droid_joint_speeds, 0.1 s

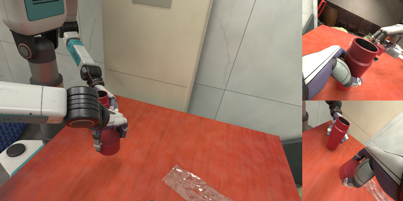R joints 33 59 -63 104 90 -47 -58, 374 -184 151, -1 2 -100, 12 99 2, 60, tips 16 5 124, 21 79 123, 4 81 123, -13 76 119, -27 71 107. L joints -25 18 -32 105 19 -7 50, 269 -40 101, 14 -85 -51, -99 -17 1, 58, tips 14 -8 123, 21 -80 123, 4 -81 123, -12 -83 119, -28 -76 107. Torso joints 440. Camera 598 -579 594, -20 81 -55, 95 30 9

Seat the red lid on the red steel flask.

[0.29, -0.12, 0.01, 0.14, 0.24, -0.72, -0.53, 0.52, 0.000, 0.000, 0.000, 0.000, 0.000, 0.000, 0.000, 0.000, 0.000, 0.000, 0.000, 0.000, 0.000, 0.000, 0.000, 0.10, 0.00, 0.04, -0.14, 0.05, 0.06, 0.04, 0.53, 0.000, 0.000, 0.000, 0.000, 0.000, 0.000, 0.000, 0.000, 0.000, 0.000, 0.000, 0.000, 0.000, 0.000, 0.000, 0.000]
